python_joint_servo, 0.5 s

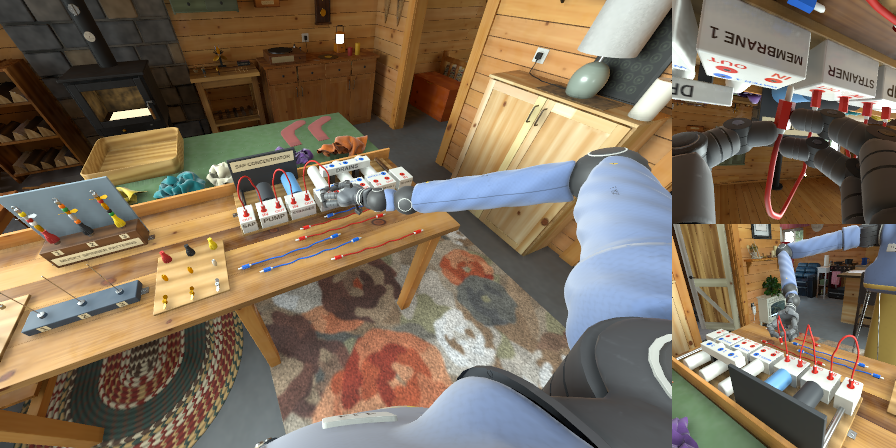R joints 75 57 -108 107 9 -22 -13, 898 -206 135, 81 45 -37, -50 86 -7, 5, tips 0 -17 159, 15 15 161, -15 6 160. Torso joints 757. Base. Head -16 46. Camera 118 -14 761, 67 -20 -71, -28 -96 0
arm.servo_j([1.315, 1.001, -1.883, 1.864, 0.163, -0.389, -0.220])
arm.gripper.move(0.005)
arm.move_thumb(0.000, -0.017, 0.159)
arm.move_index(0.015, 0.015, 0.161)
arm.move_middle(-0.015, 0.006, 0.160)
torso.move(0.757)
base.move(0.000, 0.000, 0.000)
head.move(-0.279, 0.801)

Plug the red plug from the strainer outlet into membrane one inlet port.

arm.servo_j([1.288, 0.920, -1.865, 1.742, 0.275, -0.357, -0.240])
arm.gripper.move(0.000)
arm.move_thumb(0.000, -0.013, 0.156)
arm.move_index(0.015, 0.011, 0.159)
arm.move_middle(-0.015, 0.004, 0.159)
